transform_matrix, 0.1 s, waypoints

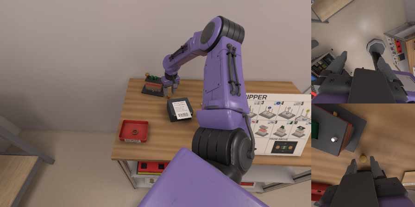R 427 -585 55, 0 0 -100, -49 -87 0, 42. L 403 427 509, 0 0 -100, 0 -100 0, 94. Base. Head -50 49. Camera 99 -59 670, 42 -50 -76, -77 -64 0
right matrix: 0.871 -0.491 -0.005 0.427 -0.491 -0.871 0.001 -0.585 -0.005 0.001 -1.000 0.055; gripper: 0.042
left matrix: 1.000 0.000 0.001 0.403 0.000 -1.000 0.000 0.427 0.001 0.000 -1.000 0.509; gripper: 0.094
base: 0.000 0.000 0.000
head: -0.878 0.864

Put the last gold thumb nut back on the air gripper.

right matrix: 0.867 -0.498 -0.003 0.427 -0.498 -0.867 0.001 -0.585 -0.004 0.001 -1.000 0.037
head: -0.875 0.864
